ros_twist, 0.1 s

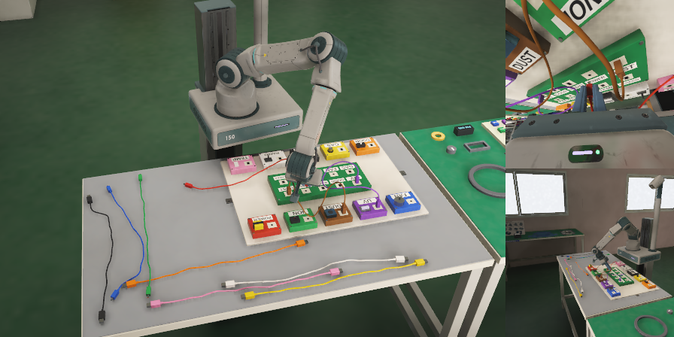R 428 110 74, -48 38 -79, -62 -78 0, 11. Base. Camera 1670 -578 1241, -73 29 -62, 37 93 0

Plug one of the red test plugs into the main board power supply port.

twist: {linear: {x: 0.000, y: 0.000, z: 0.000}, angular: {x: 0.00, y: 0.00, z: 0.00}}
gripper: {position: 0.000}
cmd_vel: {linear: {x: 0.000, y: 0.000}, angular: {z: 0.00}}
